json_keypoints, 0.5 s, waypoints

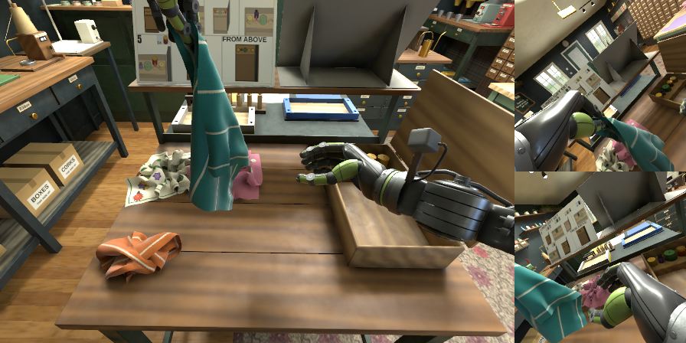R 461 -82 254, 25 90 -36, 97 -25 4, 46, tips 15 16 124, 21 77 125, 4 77 125, -12 77 122, -27 79 110. L 493 111 466, 33 -13 -94, -87 33 -35, 0, tips 13 -48 124, 22 -55 127, 2 -49 126, -13 -47 122, -28 -49 109. Base. Head 0 40. Camera 108 13 540, 76 -1 -65, 0 -100 1
{"right": {"points": [431.0, -190.4, 297.2, 429.1, -74.1, 253.1, 492.7, -90.7, 255.5], "thumb": [15.3, 16.1, 123.9], "index": [21.3, 77.0, 125.2], "middle": [4.3, 76.9, 125.1], "ring": [-12.2, 77.1, 121.7], "little": [-27.3, 79.0, 109.5]}, "left": {"points": [453.6, 126.2, 578.4, 484.5, 114.3, 462.6, 502.0, 107.6, 469.7], "thumb": [13.1, -48.2, 123.8], "index": [21.7, -54.9, 127.0], "middle": [1.6, -49.2, 126.3], "ring": [-12.9, -47.2, 121.9], "little": [-27.8, -48.6, 109.1]}, "base": [0.0, 0.0, 0.000], "head": [-0.001, 0.699]}

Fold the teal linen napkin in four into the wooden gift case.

{"right": {"points": [428.3, -190.2, 281.4, 427.1, -71.6, 243.8, 490.8, -89.1, 244.4], "thumb": [15.4, 16.2, 123.9], "index": [21.1, 77.8, 125.1], "middle": [4.1, 77.5, 124.9], "little": [-27.2, 79.2, 109.5]}, "left": {"points": [453.7, 125.9, 578.5, 484.5, 114.2, 462.7, 502.0, 107.5, 469.8], "thumb": [18.6, -75.8, 109.9], "index": [19.0, -32.0, 117.1], "middle": [4.8, -38.7, 120.3], "ring": [-12.8, -47.1, 121.9], "little": [-27.7, -48.5, 109.1]}, "base": [-0.1, 0.0, 0.000]}
